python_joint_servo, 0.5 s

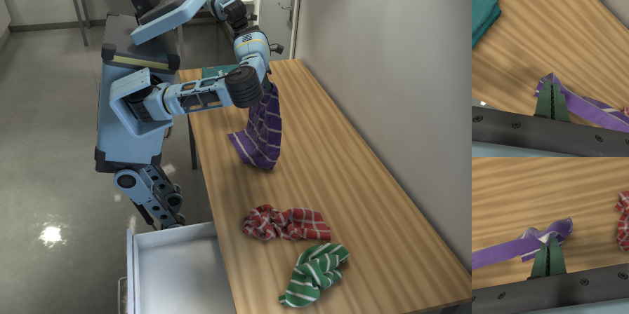R joints 125 29 -92 107 90 -89 77, 477 -92 1154, 33 0 -94, 2 -100 1, 3. L joints 129 40 -95 113 -88 88 -84, 470 164 1159, 33 2 -94, 38 -92 11, 2. Torso joints 485. Base. Camera 98 -1361 1893, 15 75 -64, 98 -20 0
right.servo_j([2.181, 0.502, -1.600, 1.872, 1.566, -1.546, 1.350])
right.gripper.move(0.003)
left.servo_j([2.245, 0.704, -1.657, 1.977, -1.542, 1.531, -1.466])
left.gripper.move(0.002)
torso.move(0.485)
base.move(0.000, 0.000, 0.000)

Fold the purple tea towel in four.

right.servo_j([2.157, 0.347, -1.630, 1.714, 1.513, -1.509, 1.357])
right.gripper.move(0.000)
left.servo_j([2.210, 0.802, -1.678, 1.932, -1.602, 1.499, -1.607])
left.gripper.move(0.000)
